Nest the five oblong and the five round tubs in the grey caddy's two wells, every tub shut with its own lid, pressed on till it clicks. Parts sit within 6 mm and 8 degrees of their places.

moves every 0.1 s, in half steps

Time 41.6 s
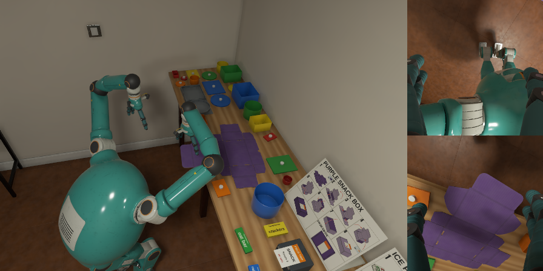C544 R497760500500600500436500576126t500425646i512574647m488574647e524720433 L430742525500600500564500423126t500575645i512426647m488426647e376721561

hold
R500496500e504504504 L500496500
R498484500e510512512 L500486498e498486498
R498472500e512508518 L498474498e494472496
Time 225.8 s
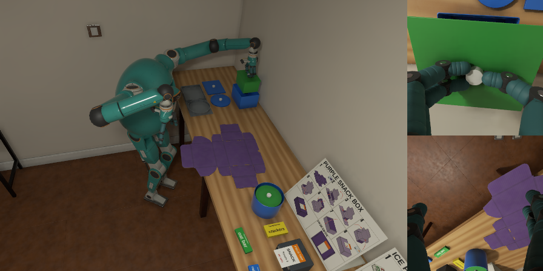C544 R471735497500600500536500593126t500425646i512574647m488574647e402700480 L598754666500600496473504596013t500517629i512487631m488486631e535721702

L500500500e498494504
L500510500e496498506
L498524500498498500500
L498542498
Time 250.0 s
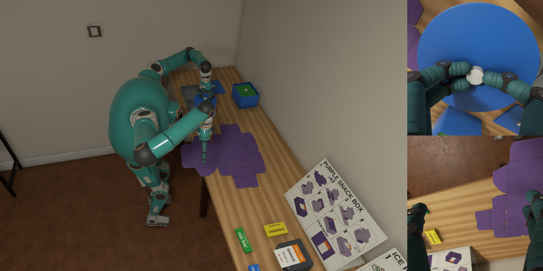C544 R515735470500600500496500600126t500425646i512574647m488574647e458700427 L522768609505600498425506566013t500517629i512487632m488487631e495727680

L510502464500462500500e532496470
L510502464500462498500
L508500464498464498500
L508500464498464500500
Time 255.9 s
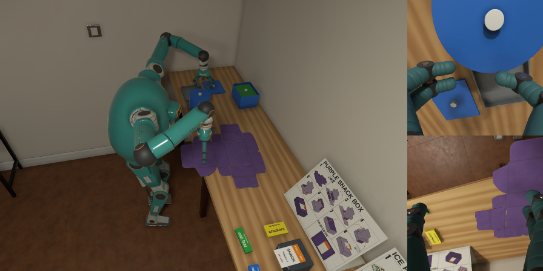C544 R515735469500600500496500600126t500425646i512574647m488574647e458700427 L521775657506600499401506512047t500533630i512469631m488469631e454711698

L523506552502536502500
L523510552502538500500
L521514552500538500500
L521518554500536502500
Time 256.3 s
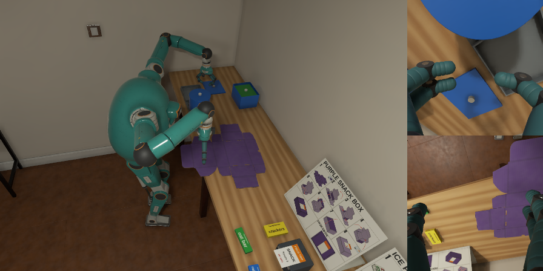C544 R515735469500600500496500600126t500425646i512574647m488574647e458700427 L526777669504600498408505540046t500532629i512469631m488469631e454712698

L523518552502536502500
L523520552502536500500e510508498
L521520552502536500500e508508500
L521518552502536500500e512512500
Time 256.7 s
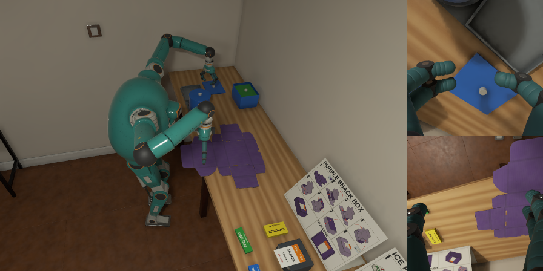C544 R515735469500600500496500600126t500425646i512574647m488574647e458700427 L530781679503600497420504560046t500532629i512469631m488469631e456714699

L521520552502536502500e516518500
L523518554502536500500e520514498
L523518554502536500500
L523520552502538500500
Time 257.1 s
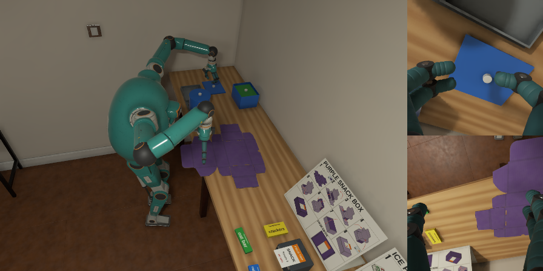C544 R515735469500600500496500600126t500425646i512574647m488574647e458699427 L536785692502600498442503582046t500532629i512469631m488469631e460718698

L521524552502538502500
L521518550502534502500
L519516546502532500500
L514512538502526500500
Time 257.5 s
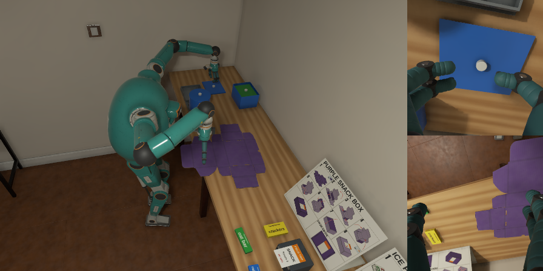C544 R515735469500600500496500600126t500425646i512574647m488574647e458699427 L540790703501600498466502594046t500532629i512469631m488469631e465723697

L510510526502518500500
L506506514
L502502504500504498500
hold
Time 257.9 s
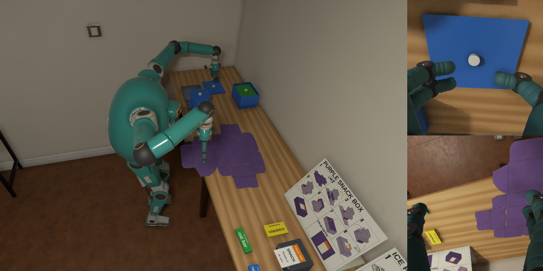C544 R515735469500600500496500600126t500425646i512574647m488574647e458699427 L541791707501600499475502597046t500532629i512469631m488469631e467724697

L500498500500500500500
hold
hold
hold
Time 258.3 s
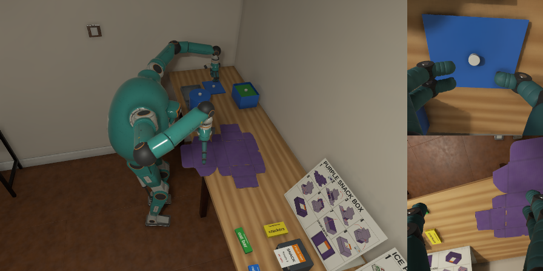C544 R515735469500600500496500600126t500425646i512574647m488574647e458699427 L541791707501600499475502597046t500532629i512469631m488469631e467724697

L500500498
Re506512500 L502512500t500493500i500505500m500505500
L504532502
L508552502i500505500m500505500
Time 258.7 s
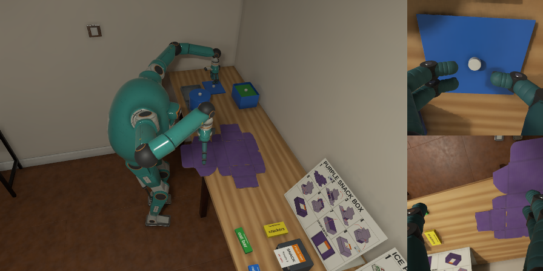C544 R515736469500600500496500600126t500425646i512574647m488574647e459701427 L542796707501600498475502597036t500526629i512473631m488473631e468727697

L510552506t500497500i500505500m500505500
L504564504i500505500m500505500
L502550502t500498500i500505500m500505500
L502530500t500498500i500505500m500505500
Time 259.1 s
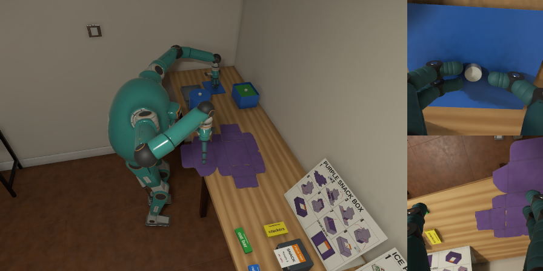C544 R515735469500600500496500600126t500425646i512574647m488574647e458701427 L543807708501600498475502597028t500524630i512479631m488479631e470732696

L500514500t500497500i500505500m500505500
L498506500t500497500i500505500m500505500
Lt500496500i500505500m500505500
Lt500496500i500505500m500505500
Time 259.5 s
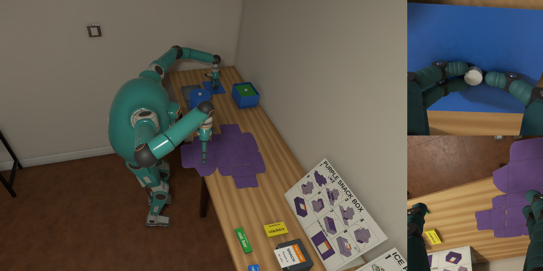C544 R514735469500600500496500600126t500425646i512574647m488574647e458701427 L543808707501600499475502597019t500520630i512484631m488484631e470733696

Lt500496500i500505500m500505500
L500502502t500496500i500505500m500500499
Lt500500499i500501500m500501500
Lt500495496i500505497m500505497
Lt500490493i500509494m500510495
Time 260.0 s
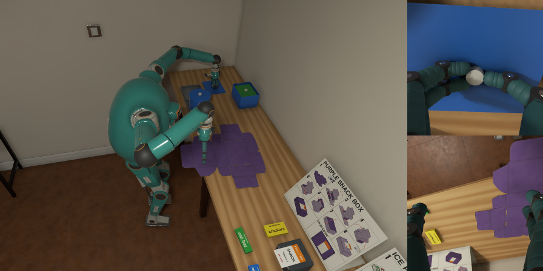C544 R515735469500600500496500600126t500425646i512574647m488574647e459701427 L543809708501600499475502597015t500518629i512487631m488486630e470733696

Lt500486491i500512493m500512493
Lt500487492
L500500500t500486492i500513493m500513494
L500484498
L500460494502498500500
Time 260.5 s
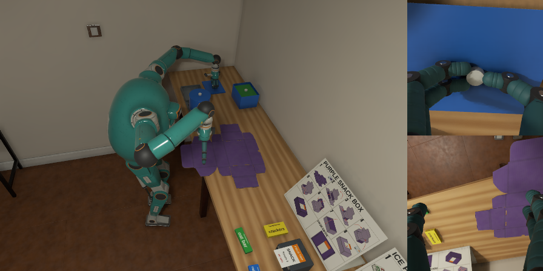C544 R515735469500600500496500600126t500425646i512574647m488574647e459701427 L543808708501600498475502597014t500517629i512487630m488487630e470733696

L500438474502496500500
L499428444500494500500
L499424426500492500500
L499426420500492502500
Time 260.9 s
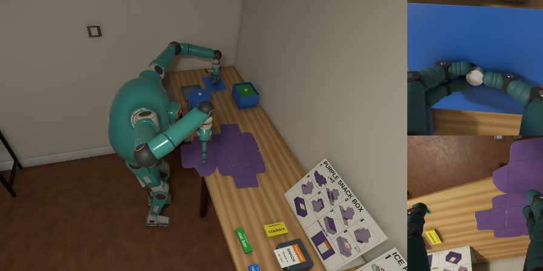C544 R515735469500600500496500600126t500425646i512574647m488574647e459701427 L543793697502600499470501595013t500517629i512487631m488487631e467726697

L499426418498492502500
L499426418498490500500e508470494
L499436414500490500500
L497450408500490500500
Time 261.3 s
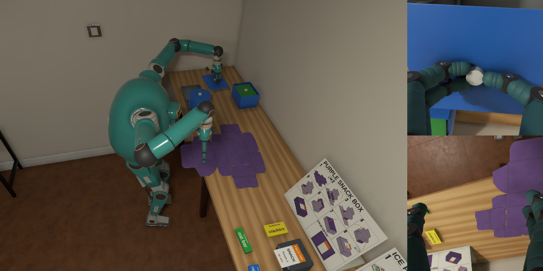C544 R514735469500600500496500600126t500425646i512574647m488574647e458701427 L542777679501600500464501593013t500517629i512487631m488487631e468720696

L497468400498490502500
L499478398498490502500
L499488410498490500500t500486493m500513492
L499492432498492500500
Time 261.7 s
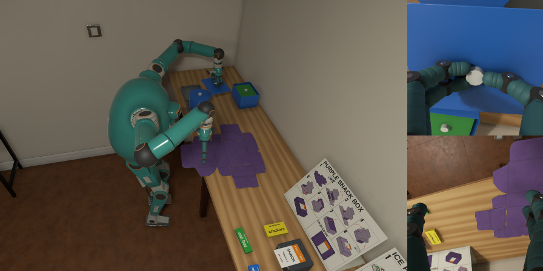C544 R515735469500600500496500600126t500425646i512574647m488574647e458701427 L542771657501600499457501590013t500517629i512487631m488487631e475721693

L499494460
L500498484500498500500
hold
hold
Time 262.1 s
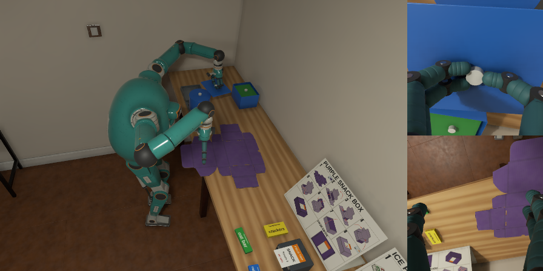C544 R515735469500600500496500600126t500425646i512574647m488574647e458701427 L542771652501600499455501589013t500517629i512487631m488487631e478721692

L500500500
hold
hold
L500500498
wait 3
B500501498
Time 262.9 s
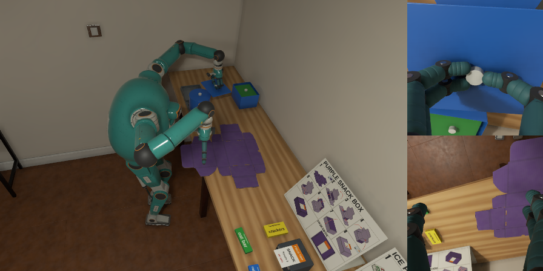C544 R515735469500600500496500600126t500425646i512574647m488574647e458701427 L542771652501600499455501589013t500517629i512487631m488487631e478721692

B501507492
Lm500514491 B503515485
B505522477
B506527472
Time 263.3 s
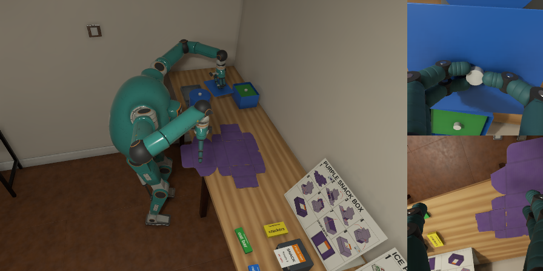C544 R511735471500600500500500600126t500425646i512574647m488574647e454701432 L546771653501600499459501591013t500517629i512487631m488487631e484721696

B506530468
B507531467
B507531468
B506528471
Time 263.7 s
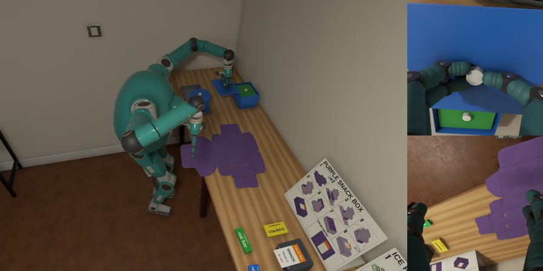C544 R504735479500600500511500599126t500425646i512574647m488574647e443701444 L559771655500600499469501595013t500517629i512487631m488487631e500721704

B504523476
B503516482
B502509490
hold
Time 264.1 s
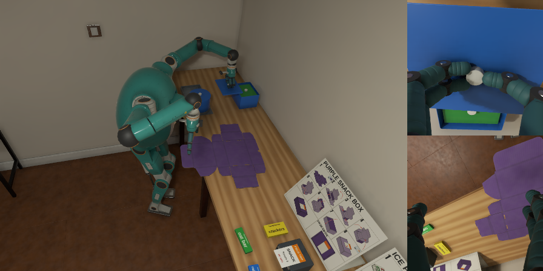C544 R501735483500600500516500599126t500425646i512574647m488574647e438701452 L564771656500600499473501596013t500517629i512487631m488487631e510721708

hold
hold
hold
hold
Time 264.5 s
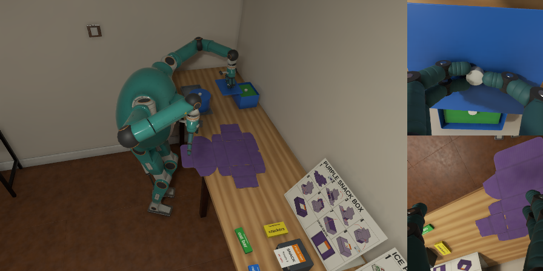C544 R501735482500600500516500599126t500425646i512574647m488574647e438701452 L564771656500600499473501596013t500517629i512487631m488487631e509721708

L520504508498500498500t500487493i500514491m500514490
L542508513496500496500
L562514519496500496500
L576518525498500496500
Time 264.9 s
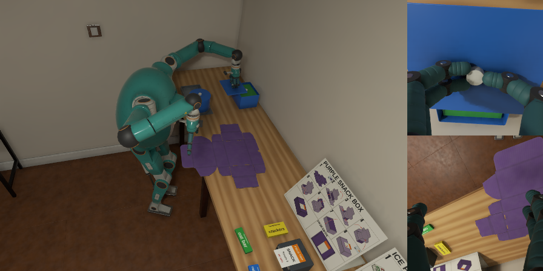C544 R501735482500600500516500599126t500425646i512574647m488574647e438701452 L574773659502600496473504596013t500517629i512487631m488487631e512723706

L582518527496502494500
L582518527496502494500
L574516525498500494500
L564516519498500494500
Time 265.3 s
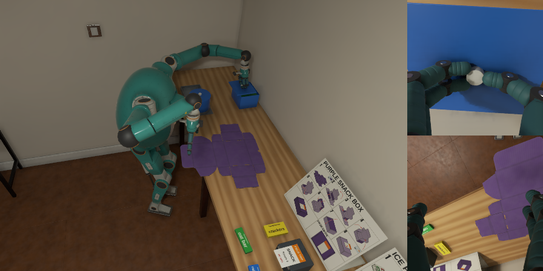C544 R502735482500600500516500599126t500425646i512574647m488574647e438701452 L590777664505600494474507596013t500517629i512487631m488487631e519728700

L546518513
L528520508
L512516504500500498500
L502510502
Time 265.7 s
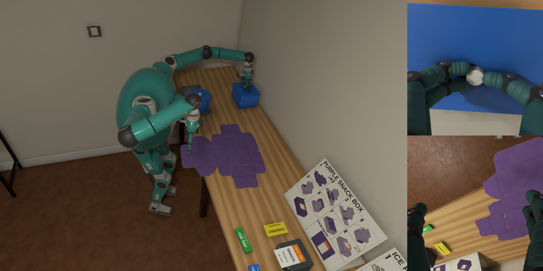C544 R501735482500600500516500599126t500425646i512574647m488574647e438701452 L597781666507599493474509596013t500517629i512487631m488487631e522730696

L500506502
Lt500487494
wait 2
L500502502
L500498500
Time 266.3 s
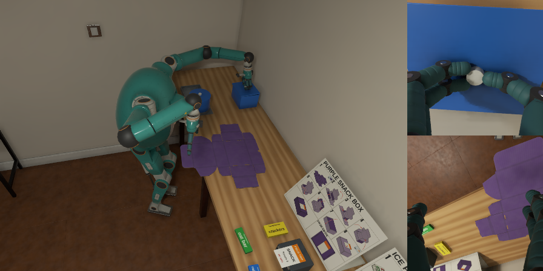C544 R501735482500600500516500599126t500425646i512574647m488574647e438701452 L597781666507599493474509596013t500517629i512487631m488487631e522730696

hold
L502500496
L504500494
L506500492
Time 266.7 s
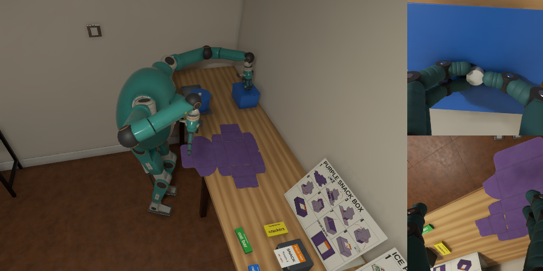C544 R501735482500600500516500599126t500425646i512574647m488574647e438701452 L598781665507599493474509596013t500517629i512487631m488487631e523730695

L508500496
L510500498
L508500498502500500500
L504502498506500500500
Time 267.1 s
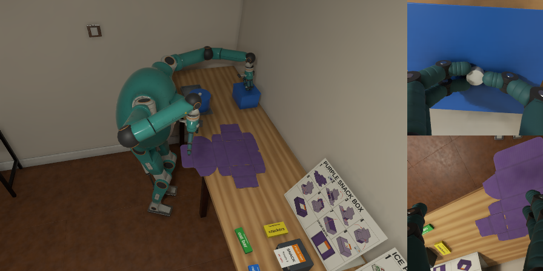C544 R501735482500600500516500599126t500425646i512574647m488574647e438701452 L599781665507600494474508596013t500517629i512487631m488487631e524731693

L504504498504500504500
L504506498500500506500
L504506498
L502508500500500502500
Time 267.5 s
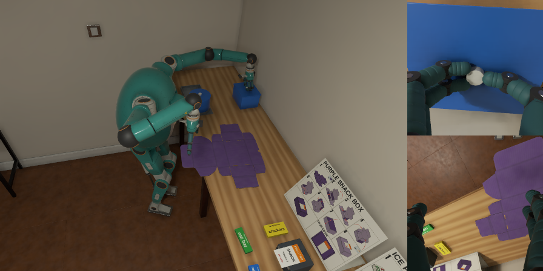C544 R501735482500600500516500599126t500425646i512574647m488574647e438701452 L600782665504600495474506596013t500517629i512487631m488487631e526731691

L500518500500500502500
L500532500
L500534500
Lt500485492i500512493m500513493
